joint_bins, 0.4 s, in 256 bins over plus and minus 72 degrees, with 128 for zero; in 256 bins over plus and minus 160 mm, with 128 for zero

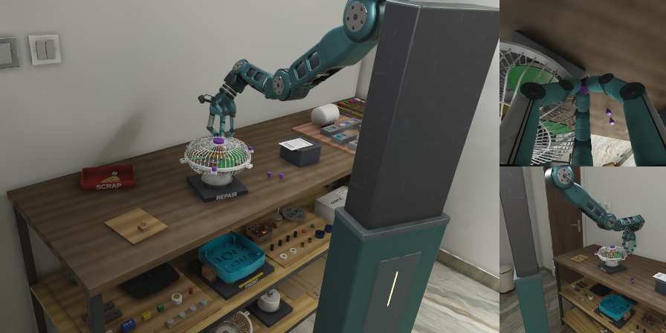R joints -9 44 47 41 -90 91, 587 153 960, 1 1 -100, 14 -99 -1, 8, tips 0 -11 151, 12 7 151, -10 6 151. Torso joints 804. Base. Camera -718 628 1530, 82 -37 -44, -38 -92 7

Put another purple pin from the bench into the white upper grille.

128 126 137 128 123 132 0 127 113 138 146 140 142 110 138 141 128 128 128 128
